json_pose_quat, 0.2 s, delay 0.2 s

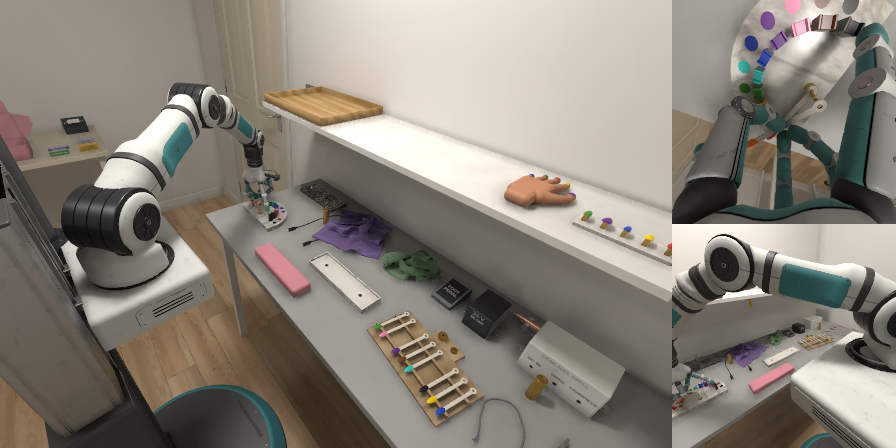R 591 447 69, 0 2 -100, -86 52 1, 7, tips 0 -11 132, 103 -33 137, 7 10 133, -7 9 133, -106 -35 135. Base. Camera 17 -599 745, 58 59 -57, 73 -68 4
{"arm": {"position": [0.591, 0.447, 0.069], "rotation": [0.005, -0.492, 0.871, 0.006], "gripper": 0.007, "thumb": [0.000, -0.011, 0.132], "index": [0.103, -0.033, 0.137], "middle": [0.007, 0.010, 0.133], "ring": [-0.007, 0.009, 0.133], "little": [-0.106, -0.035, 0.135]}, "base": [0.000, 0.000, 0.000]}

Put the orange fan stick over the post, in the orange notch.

{"arm": {"position": [0.591, 0.448, 0.066], "gripper": 0.000, "thumb": [0.000, -0.009, 0.131], "index": [0.104, -0.034, 0.137], "middle": [0.006, 0.008, 0.132], "ring": [-0.006, 0.008, 0.132]}}
